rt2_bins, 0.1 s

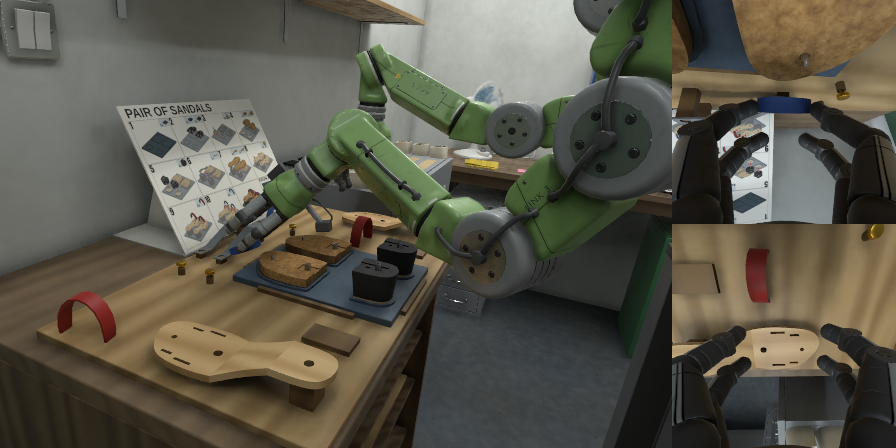R 481 -258 113, 0 0 -100, 100 0 0, 73, tips 19 -45 146, 18 44 146, -18 44 146, -18 -45 147. L 587 42 76, 68 17 -72, -16 98 8, 49, tips 18 32 147, 18 -32 147, -18 -23 145, -18 24 145. Base. Camera 155 671 365, 36 -87 -33, -91 -41 7

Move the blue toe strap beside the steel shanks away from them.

0 128 128 128 128 128 128 109 128 128 128 128 128 128 128 128 128 128 128 128 128 133 130 140 139 118 188 128 126 128 128 131 127 128 131 127 128 125 127 128 128 128
